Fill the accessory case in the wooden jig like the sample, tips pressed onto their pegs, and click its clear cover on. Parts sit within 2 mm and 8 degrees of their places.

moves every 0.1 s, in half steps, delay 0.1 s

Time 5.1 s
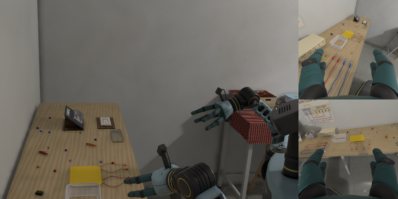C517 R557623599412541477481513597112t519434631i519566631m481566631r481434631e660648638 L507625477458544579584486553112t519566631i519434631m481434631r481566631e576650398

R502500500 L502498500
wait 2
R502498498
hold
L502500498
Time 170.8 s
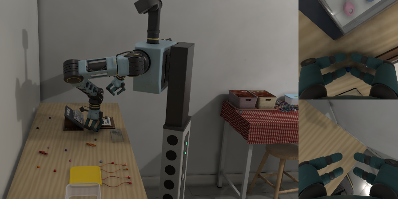C517 R449670839468591528566500575021t519481609i519518609m481518609r481482609e533588845 L433692725497600501538500593007t519512609i519488610m481488609r481512609e418595662

Lt500495500i500506500m500505500r500495500
Lt500499499i500501499m500501499r500499499
Lt500499498i500502497m500503497r500497497
Lt500500498i500501497m500502497r500498497
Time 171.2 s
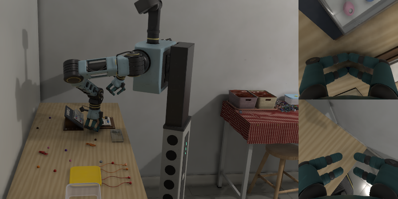C517 R449670839468591528566500575021t519481609i519518609m481518609r481482609e533588845 L433692725497600501538500593000t519507610i519493610m481491610r481509610e418595662

Li500502498m500503498r500497498
Li500501500m500502499r500498499
Li500501500
hold
Li500501499
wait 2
L500498498
L500496498
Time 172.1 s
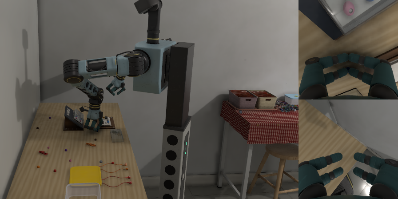C517 R449670839468591528566500575021t519481609i519518609m481518609r481482609e533588845 L433692725497600501538500593000t519507608i519493608m481491609r481509609e418595662

L502494498
L502494500
L503494505
L502494509
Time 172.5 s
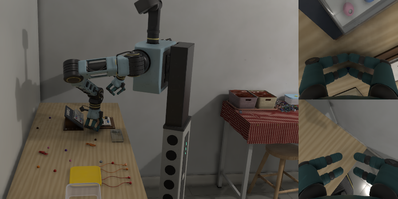C517 R449670839468591528566500575021t519481609i519518609m481518609r481482609e533588845 L433691725497600501538500593000t519507608i519493608m481491609r481509609e418594662

L502494511
L504494511
L504496509
hold
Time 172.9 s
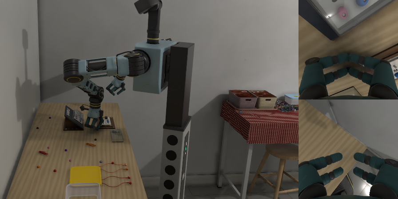C517 R449670839468591528566500575021t519481609i519518609m481518609r481482609e533588845 L433690727497600501538500593000t519507608i519493608m481491609r481509609e418594664

hold
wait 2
L500498500
L502494500
L503490507
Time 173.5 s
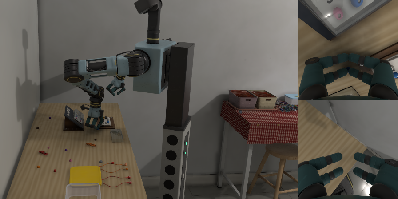C517 R449670839468591528566500575021t519481609i519518609m481518609r481482609e533588845 L433690728497600501538500593000t519507608i519493608m481491609r481509609e418594665

L504488511
L506486518
L507484524
L507482532
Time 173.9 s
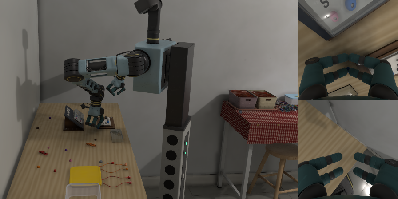C517 R449670839468591528566500575021t519481609i519518609m481518609r481482609e533588845 L434688730497600501538500593000t519507608i519493608m481491609r481509609e418594666

L508482537
L510484541
L511486545
L511490545
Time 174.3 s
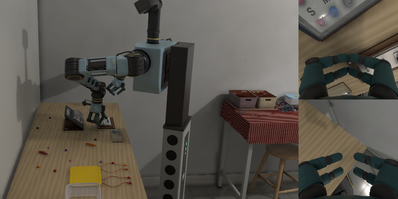C517 R449670839468591528566500575021t519481609i519518609m481518609r481482609e533588845 L435686736497600501538500593000t519507608i519493608m481491609r481509609e418594671

L511494545
L511498543
L511500541
L511500535
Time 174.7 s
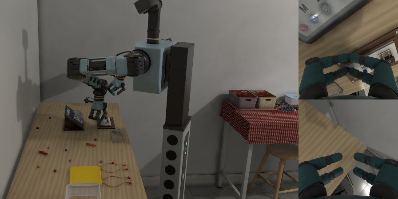C517 R449670839468591528566500575021t519481609i519518609m481518609r481482609e533588845 L436684744497600501538500593000t519507608i519493608m481491609r481509609e419595678

L508500530
L507500524
L504502517
hold
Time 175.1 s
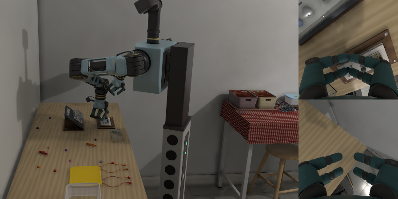C517 R449670839468591528566500575021t519481609i519518609m481518609r481482609e533588845 L437685750497600501538500593000t519507608i519493608m481491609r481509609e421596683

L502502502
hold
hold
hold
L502502498m500502498
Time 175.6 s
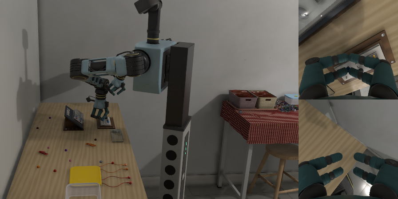C517 R449670839468591528566500575021t519481609i519518609m481518609r481482609e533588845 L438685751497600501538500593000t519507608i519493608m481491609r481509609e421597684

hold
hold
L503500497
hold
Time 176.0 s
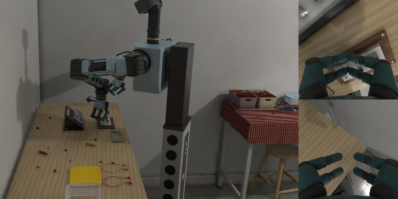C517 R449670839468591528566500575021t519481609i519518609m481518609r481482609e533588845 L438686751497600501538500593000t519507608i519493608m481491609r481509609e421597684

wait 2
L500502498
L500504498
L502508498
L502510498
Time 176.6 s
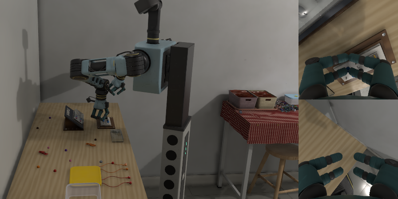C517 R449670839468591528566500575021t519481609i519518609m481518609r481482609e533588845 L438686751497600501538500593000t519507608i519493608m481491609r481509609e421597684

L502512498
L500514498
L500516498
L500516498e504504509
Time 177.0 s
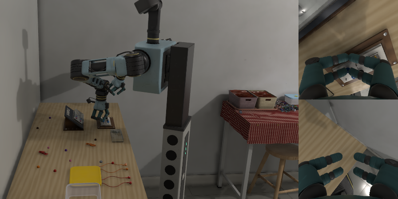C517 R449670839468591528566500575021t519481609i519518609m481518609r481482609e533588845 L438687751497600501538500593000t519507608i519493608m481490608r481508608e421598684

L500514498
hold
hold
hold
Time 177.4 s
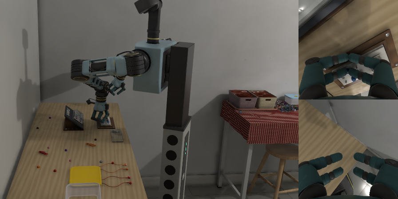C517 R449670839468591528566500575021t519481609i519518609m481518609r481482609e532587845 L438689751497600501538500593000t519507608i519493608m481490608r481509608e422598685

L501502496t500501500i500499500m500502500r500499500
L501494496t500505501i500495501m500497501r500504501
L501478496t500510501i500490501m500493501r500508501
L501458496t500510501i500489501m500491502r500510502
L498432489i500492500m500493501r500508501
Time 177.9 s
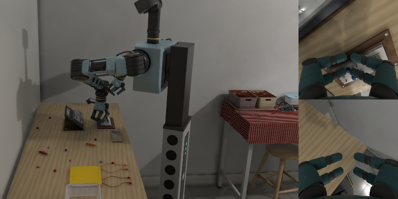C517 R449670839468591528566500575021t519481609i519518609m481518609r481482609e533588845 L438687751497600501538500593010t519514609i519487609m481487609r481513609e422598685

L493416478502496502500r500504500
L477422446503492507500
L459442413502486509500
L444466379503482513500
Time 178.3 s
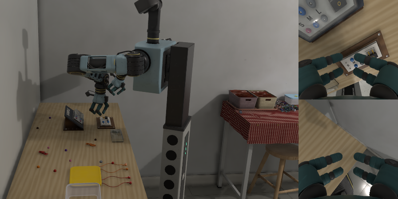C517 R449670840468591528566501575021t519481609i519518609m481518609r481482609e533587845 L436675746494600503535500594021t519519609i519482609m481481609r481519609e419590679

L436482361503478515500
L434492351504478517500
L433496346502476517500e519474357
L433498346502476517500e533478356
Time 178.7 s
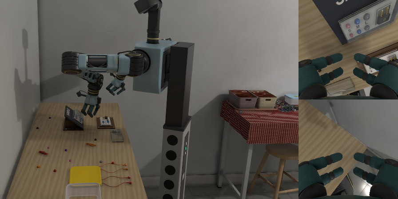C517 R449670839468591528566501575021t519481609i519518609m481518609r481482609e533587845 L425671724485599504524499597021t519519609i519481609m481481609r481519609e417584658

L433496348502476517500e551494351
L433496348501476516500e568510347
Re498500500 L433496346501476516500e588526347
L432498344498476518500e602524358
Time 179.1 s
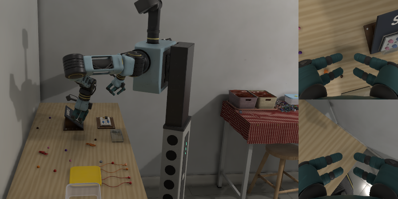C517 R449670839468591528566501575021t519481609i519518609m481518609r481482609e533587845 L414671699476597504511499599021t519519609i519481609m481481609r481519609e425582632

L433498344498476518500e613526377
L432498344498476520500
L435498345498476518500
L438498353498476518500
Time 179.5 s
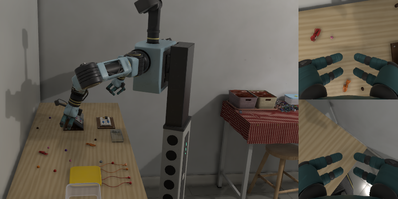C517 R449670839468591528566500575021t519481609i519518609m481518609r481482609e533587845 L403670674466594500498499600021t519519609i519481609m481481609r481519609e443586610

L444498369497478516500
L460498403497484512500
L477498438496490507500
L490498469
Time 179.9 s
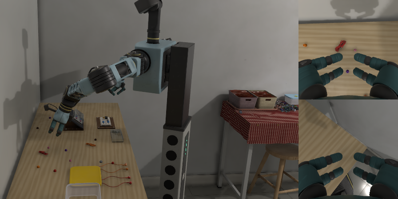C517 R449670839468591528566500575021t519481609i519518609m481518609r481482609e532587845 L394670653459591495487499599021t519519609i519481609m481481609r481519609e458587602

L497498487
hold
hold
hold
B496501500
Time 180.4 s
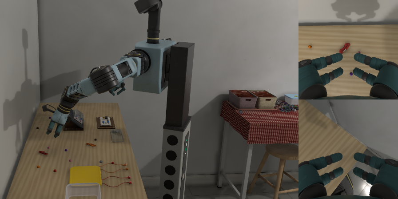C517 R449670839468591528566500575021t519481609i519518609m481518609r481482609e532587845 L393670651458591493485500599021t519519609i519481609m481481609r481519609e460587601

B486505500
B471510500
L507498495502500502500 B457514500
L510496492 B448517501
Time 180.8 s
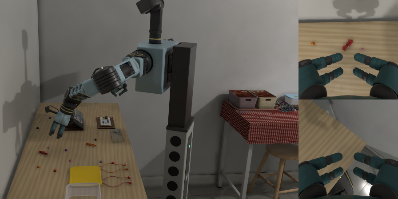C517 R455671835468591528566500575021t519481609i519518609m481518609r481482609e537587842 L399670647459591493485501599021t519519609i519481609m481481609r481519609e465587597

B444518501
B446517501
B454515500
B466511500
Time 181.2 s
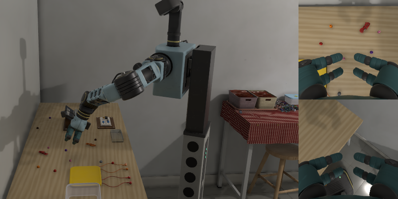C517 R475669821468590528566500575021t519481609i519518609m481518609r481482609e556587829 L420670632458590494485500599021t519519609i519481609m481481609r481519609e484587584

B482506500
hold
hold
hold
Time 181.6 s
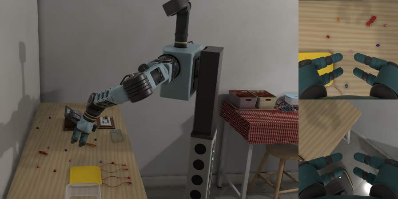C517 R481669817468590528566500575021t519481609i519518609m481518609r481482609e564587823 L425670628458590494485500599021t519519609i519481609m481481609r481519609e492587579

hold
R507496495500500500500
hold
hold
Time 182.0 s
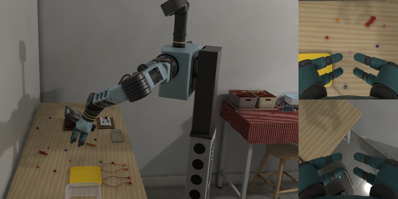C517 R480670817468591528566500575021t519481609i519518609m481518609r481482609e564587823 L425670629458590494485500599021t519519609i519481609m481481609r481519609e492587579

hold
hold
hold
hold
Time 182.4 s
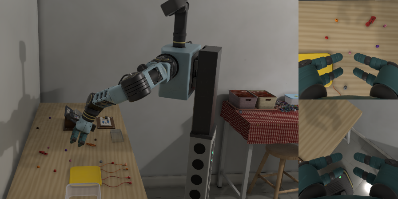C517 R480670817468591528566500575021t519481609i519518609m481518609r481482609e563587823 L425670629458591494485500599021t519519609i519481609m481481609r481519609e492587579

L508504502500510502500t500502500i500498500m500499500r500502500
L518510504500524502500
L539522510501554504500t500501500i500499500r500501500
L562532516501586506500
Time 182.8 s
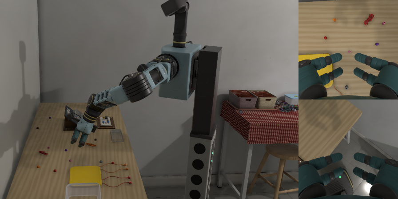C517 R480670817468591528566500575021t519481609i519518609m481518609r481482609e563587823 L426671629457590497493500600024t519520609i519480609m481481609r481520609e493587579

L586540521502616509500
L600544522504630509500
L598542519508626510500
L589538515509614508500
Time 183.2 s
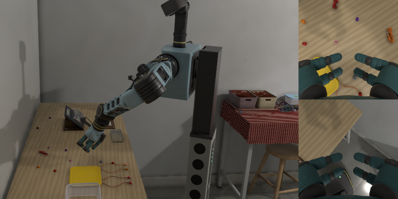C517 R480670817468591528566500575021t519481609i519518609m481518609r481482609e564587823 L440678634461589525554500584024t519520609i519480609m481480609r481520609e504586575

L569530511509590506500
L550522507507564506500
L530514504505538503500
hold
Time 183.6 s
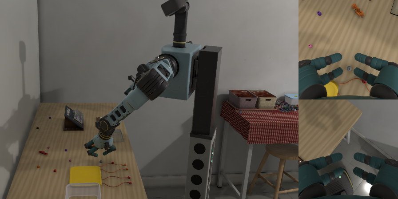C517 R480670817468591528566500575021t519481609i519518609m481518609r481482609e563587823 L451683636475586545588501548024t519520609i519480609m481480609r481520609e506582575

hold
L504500501500502498500
hold
hold
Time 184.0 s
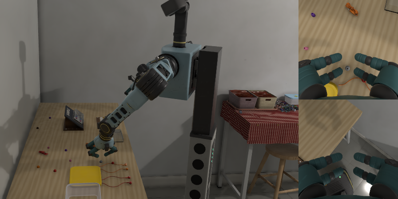C517 R480670817468591528566500575021t519481609i519518609m481518609r481482609e563587823 L452683636477586547590500544024t519520609i519480609m481480609r481520609e506582575

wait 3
L502500500
hold
hold
L502502498
L502510498
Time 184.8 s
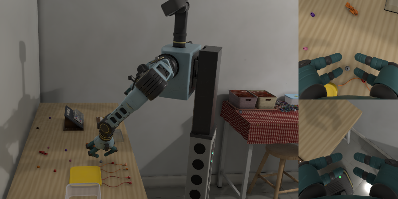C517 R480670817468591528566500575021t519481609i519518609m481518609r481482609e563587823 L452683637478586547590500544024t519520609i519480609m481480609r481520609e506582575

L501520496
L500528498
L500530498
L500524498
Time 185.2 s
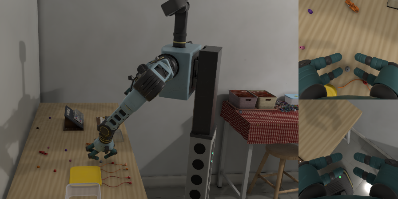C517 R480670817468591528566500575021t519481609i519518609m481518609r481482609e563587823 L452687636478586547590500544024t519520609i519480609m481480609r481520609e504583575

L502516498
L502508498
hold
Lm500499500
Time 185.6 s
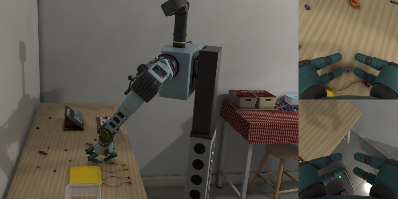C517 R480670817468591528566500575021t519481609i519518609m481518609r481482609e563587823 L452689636477586547590500544024t519520609i519480609m481481609r481520609e501585576

hold
hold
L502500498t500495500i500505500m500504501r500495501
L500498498
Lt500495500i500505500m500505500r500495500
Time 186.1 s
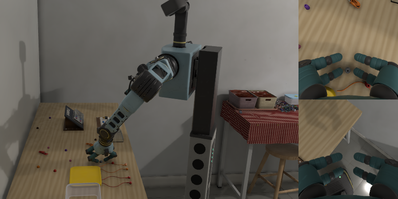C517 R480670817468591528566500575021t519481609i519518609m481518609r481482609e563587823 L452689636478586546590500544020t519518609i519482609m481481609r481518609e501585576

Lt500495500i500505500m500505500r500495500
Lt500495500i500505500m500505500r500495500
Lt500495500i500505500m500505500r500495500
Lt500495500i500505500m500505500r500495500
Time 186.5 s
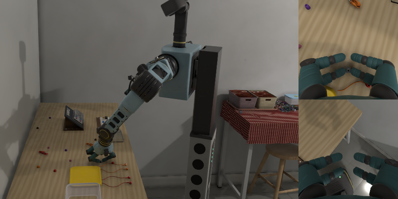C517 R480670817468591528566500575021t519481609i519518609m481518609r481482609e563587823 L452689636478586546590500544008t519511609i519488609m481487609r481512609e501585576

Lt500495500i500505500m500505500r500495500
Lt500495500i500505500m500499500r500500499
Lt500498500i500503500m500501499r500499499
Lt500499498i500502498m500503497r500497497
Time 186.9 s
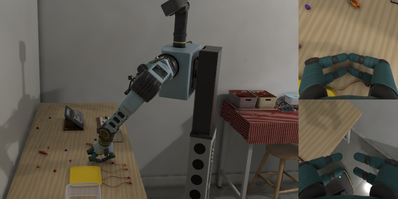C517 R480670817468591528566500575021t519481609i519518609m481518609r481482609e563587823 L452689636478586546590500544000t519506610i519493610m481489610r481510609e501585576

Lt500500498i500501498m500504498r500496498
L502496498
L502494498
L502488502
L500480508
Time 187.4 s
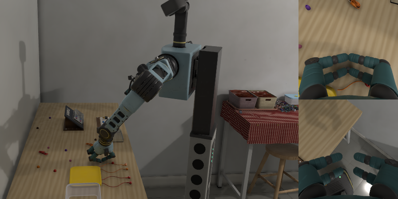C517 R480670817468591528566500575021t519481609i519518609m481518609r481482609e563587823 L452689636478586547590500544000t519507608i519493608m481490609r481509609e502585576

L499472524500498502500
L498468549500496500500
L495468579500494500500
L492468603500492500500
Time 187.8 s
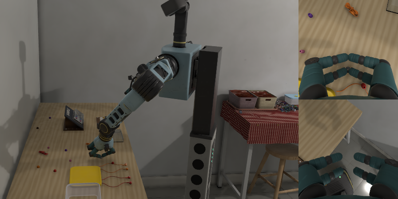C517 R480670817468591528566500575021t519481609i519518609m481518609r481482609e563587823 L452685641477586546589500545000t519507608i519493608m481490609r481509609e503584575

L489472616500490502500
L489478625500488502500
L489486627500486500500
L491492627502486500500
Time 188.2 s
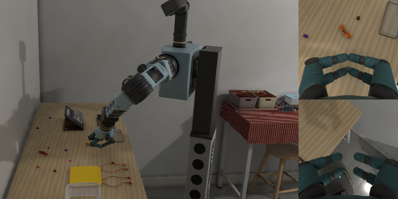C517 R480670817468591528566500575021t519481609i519518609m481518609r481482609e563587823 L449681660475586544587500549000t519507608i519493608m481490609r481509609e493588578

L489496625502488500500e401546569
L491498625502488502500e403546581
L489498627500488502500
L491496627500488502500
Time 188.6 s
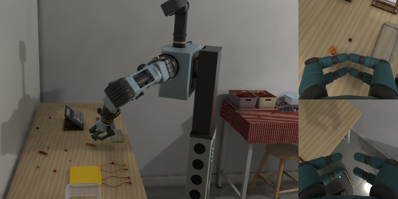C517 R480670817468591528566500575021t519481609i519518609m481518609r481482609e563587823 L447680681471586542583500556000t519507608i519493608m481490609r481509609e476596589

L491498625500488500500
L491498625502488500500
L491498625502488500500
L491498625502488500500e455534621
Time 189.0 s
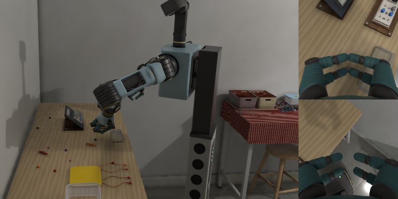C517 R480670817468591528566500575021t519481609i519518609m481518609r481482609e563587823 L444680702468586540579500561000t519507608i519493608m481490609r481509609e463604606

L492498623500488500500
L492498623500488500500
L492498623500490500500
L492500623502490500500
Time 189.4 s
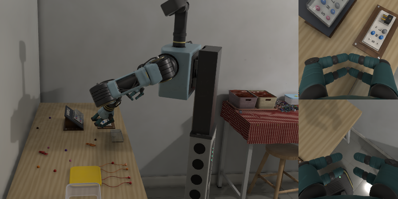C517 R480670817468591528566500575021t519481609i519518609m481518609r481482609e563587823 L442680723466586538575500567000t519507608i519493608m481490609r481509609e456610627

L490500623502490502500
L490500623502488500500
L491502615502488500500
L492506603502490500500
